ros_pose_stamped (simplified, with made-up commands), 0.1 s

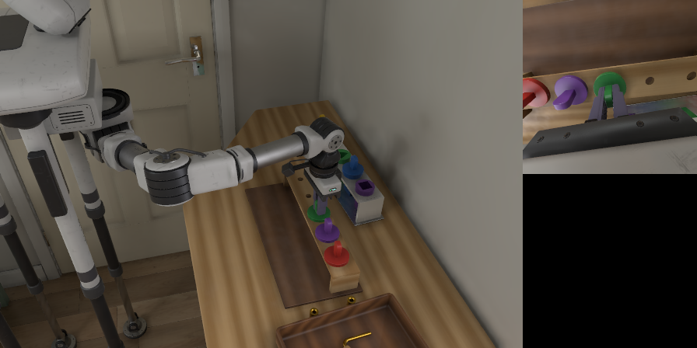R 726 -238 92, 0 0 -100, -11 99 0, 11. Camera 378 -1072 943, 18 75 -64, 97 -24 -1
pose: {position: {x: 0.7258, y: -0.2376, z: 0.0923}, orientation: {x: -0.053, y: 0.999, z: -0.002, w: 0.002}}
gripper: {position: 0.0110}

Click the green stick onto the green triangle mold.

pose: {position: {x: 0.7258, y: -0.2376, z: 0.0973}, orientation: {x: -0.053, y: 0.999, z: -0.002, w: 0.002}}
gripper: {position: 0.0000}
